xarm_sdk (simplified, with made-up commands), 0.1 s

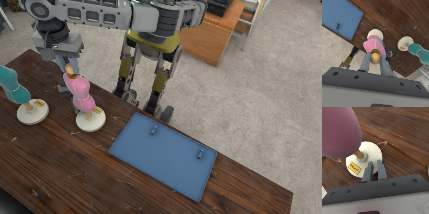R 503 -68 36, 50 46 -73, 68 -73 0, 13. L 505 -14 322, 0 0 -100, 32 -95 0, 27. Base. Camera 794 390 794, -52 -17 -84, -43 90 8
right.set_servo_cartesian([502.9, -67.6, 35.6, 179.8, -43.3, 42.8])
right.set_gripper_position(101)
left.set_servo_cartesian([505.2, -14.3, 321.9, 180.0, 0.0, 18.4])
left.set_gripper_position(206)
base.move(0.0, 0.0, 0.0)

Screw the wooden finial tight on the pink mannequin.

right.set_servo_cartesian([503.0, -67.5, 27.7, 179.9, -42.5, 42.6])
right.set_gripper_position(103)
left.set_servo_cartesian([506.5, -14.0, 320.9, 180.0, 0.0, -9.1])
left.set_gripper_position(0)
base.move(-0.2, 0.0, 0.0)
